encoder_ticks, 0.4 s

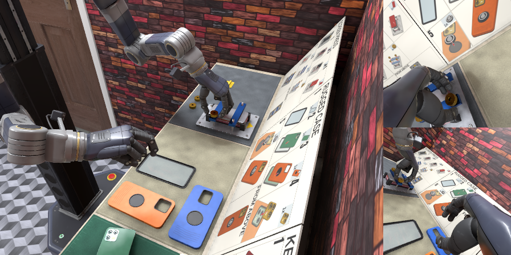R joints 55 -6 -33 116 57 -77 -61, 437 -140 143, 39 35 -85, 63 57 53, 37, tips 15 20 125, 24 73 125, 6 73 125, -10 40 66, -21 39 59. L joints 50 24 -70 104 6 -79 30, 496 171 69, 0 -1 -100, -100 -8 0, 34, tips 15 -22 125, 24 -71 125, 7 -72 126, -10 -41 64, -22 -40 58. Torso joints 609. Base. Camera 755 -508 635, -34 67 -66, 90 42 -3
2677,1976,1676,3371,2700,1175,1353,37,15,20,125,24,73,125,6,73,125,-10,40,66,-21,39,59,2617,2325,1254,3229,2117,1154,2393,34,15,-22,125,24,-71,125,7,-72,126,-10,-41,64,-22,-40,58,609,0,0,2048

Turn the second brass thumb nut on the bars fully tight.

2677,1976,1676,3371,2700,1174,1353,37,15,20,125,24,73,125,6,73,125,-10,41,66,-21,39,59,2307,2387,1392,3112,1907,855,2945,34,14,-23,125,24,-71,125,7,-72,126,-10,-40,65,-21,-40,59,609,0,0,2048
